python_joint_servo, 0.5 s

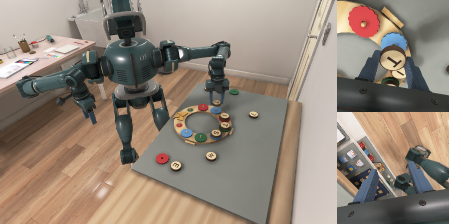R joints 99 58 -78 119 -76 105 -60, 373 -233 156, 0 0 -100, -84 -54 0, 54. L joints 128 95 -118 126 -89 93 19, 338 395 89, 14 -2 -99, 23 97 1, 44. Torso joints 257. Base. Camera 1196 -4 760, -78 13 -62, 21 97 -7
right.servo_j([1.722, 1.019, -1.355, 2.082, -1.323, 1.827, -1.041])
right.gripper.move(0.054)
left.servo_j([2.242, 1.656, -2.053, 2.197, -1.558, 1.623, 0.325])
left.gripper.move(0.044)
torso.move(0.257)
base.move(0.000, 0.000, 0.000)

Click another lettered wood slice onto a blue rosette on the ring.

left.servo_j([2.186, 1.666, -2.087, 2.201, -1.611, 1.550, 0.319])
left.gripper.move(0.034)
